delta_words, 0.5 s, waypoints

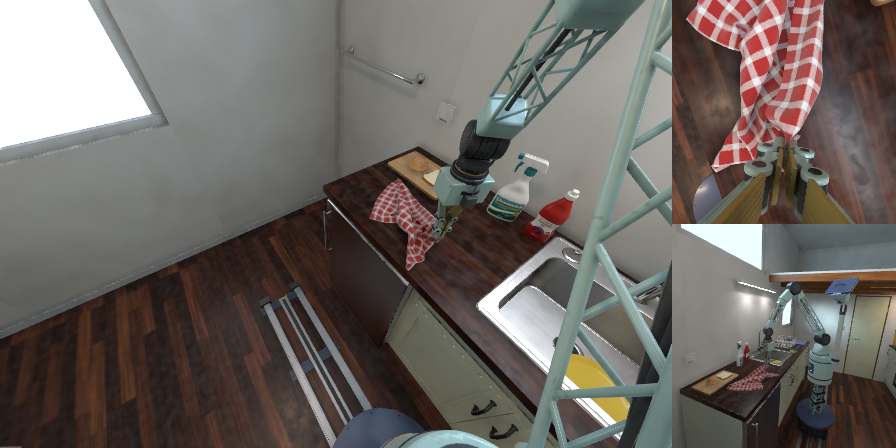R 349 642 535, 0 100 0, 99 0 13, 3. Base. Head 19 48. Camera 907, 0 75 66, 100 0 0

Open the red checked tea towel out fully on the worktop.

R right 20 up 11 away 3 ccw 4 open 2 B500500500
